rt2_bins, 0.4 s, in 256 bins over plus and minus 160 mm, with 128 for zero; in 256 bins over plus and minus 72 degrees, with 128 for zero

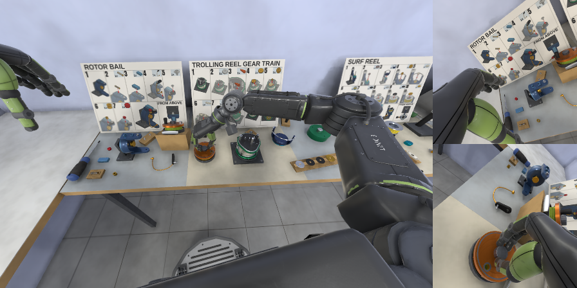R 473 -53 49, -1 0 -100, 16 99 0, 16, tips 14 31 124, 24 62 126, 6 62 124, -9 40 60, -21 40 54. L 416 261 329, 0 0 -100, -100 0 0, 96, tips 15 12 123, 21 -106 124, 4 -106 125, -13 -107 122, -28 -104 102. Base. Camera 97 -17 498, 64 -14 -75, -22 -98 0

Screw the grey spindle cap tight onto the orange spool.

0 127 128 128 127 129 76 254 129 130 127 128 127 127 128 127 127 128 129 127 128 129 127 128 128 128 128 128 128 0 128 128 128 128 128 128 128 128 128 128 128 128 128 128 128 128 128 128
